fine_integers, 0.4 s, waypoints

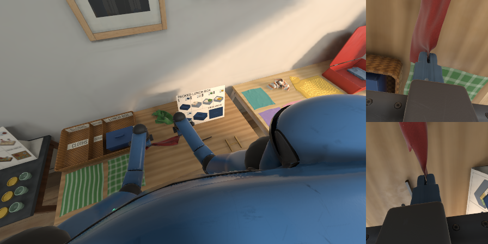R 478 -142 892, 0 0 -100, 100 -1 0, 2. L 478 92 890, 0 0 -100, -100 1 0, 3. Base. Camera 94 -24 1726, 49 -18 -85, -35 -94 0
47772,-14229,89200,-22298,-22130,-18,172,47812,9188,89004,-22109,22291,12,257,0,0,0

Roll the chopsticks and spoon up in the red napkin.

47742,-13401,89651,-22384,-22047,-20,110,46109,8587,85045,-22126,22281,5,203,3,15,2
